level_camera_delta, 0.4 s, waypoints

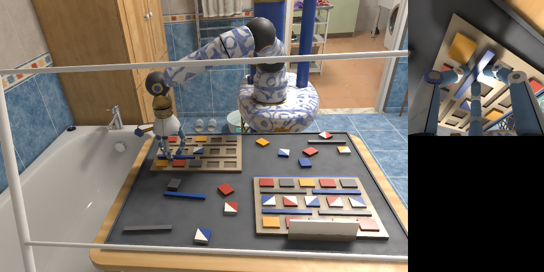R -156 555 812, 2 100 0, 8 0 100, 26, tips 0 -20 146, 18 11 146, -19 11 146. Base. Camera 593, -4 52 85, 100 8 0

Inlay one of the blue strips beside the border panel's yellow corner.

R500485491500489500507t500500500i505503500m496502500 B500500500
